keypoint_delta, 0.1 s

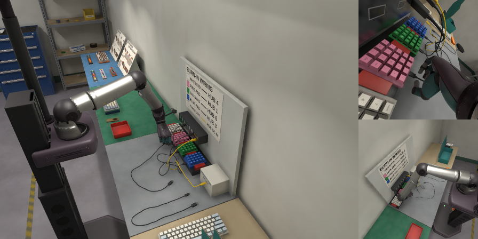R -93 1000 1279, 2 100 0, 35 0 -94, 11, tips 17 28 108, 17 65 108, 6 43 71, -10 41 65, -22 39 57. Base. Camera 1838, -1 54 84, 100 2 0

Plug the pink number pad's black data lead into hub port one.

R499499500499500505502500496t500500499i500500500m500500503r500499501l500500501 B500500500
